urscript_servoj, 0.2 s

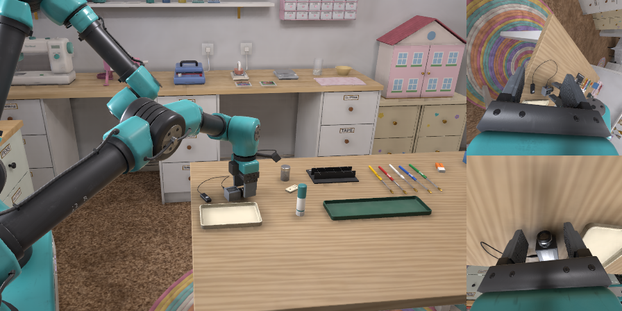R joints -35 81 46 -18 66 44, 713 224 828, 0 0 -100, 1 -100 0, 64. L joints 5 17 127 76 -32 -1, 495 364 962, 56 33 -76, 80 2 60, 64. Camera 232 -782 1433, 37 84 -41, 92 -40 0
servoj([-0.6186, 1.4150, 0.8037, -0.3136, 1.1457, 0.7692]) # right
rq_move(80) # right
servoj([0.0955, 0.2934, 2.2087, 1.3217, -0.5644, -0.0165]) # left
rq_move(81) # left

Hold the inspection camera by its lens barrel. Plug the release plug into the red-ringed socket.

servoj([-0.6276, 1.3515, 0.8612, -0.3104, 1.1531, 0.7701]) # right
